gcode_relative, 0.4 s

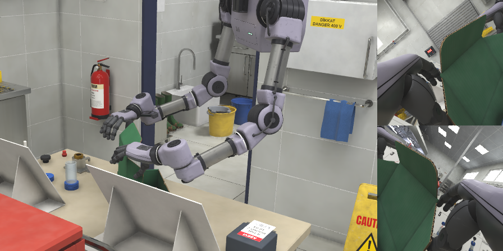R 533 -89 205, 39 42 -82, 61 55 57, 64, tips 15 8 124, 24 86 126, 5 86 126, -14 86 122, -36 86 109. L 537 181 204, 38 -43 -82, -59 57 -58, 64, tips 15 -7 124, 24 -86 126, 5 -86 125, -14 -86 122, -36 -87 109. Base. Camera 806 1745 857, -27 -91 -30, -96 28 4

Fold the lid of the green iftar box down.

T1 G91 G1 X-12.7 Y25.9 Z-1.3 A0.2 B0.2 C-0.2 S63.2
T1 M100 (middle) 0.0 -1.2 0.0
T1 M100 (ring) -0.4 -1.2 0.0
T2 G91 G1 X-9.9 Y-24.5 Z-1.7 A0.1 B0.7 C-1.2 S63.8
T2 M100 (thumb) 0.1 -0.9 0.0
T2 M100 (middle) 0.0 1.2 0.0
T2 M100 (little) -0.4 1.0 0.0
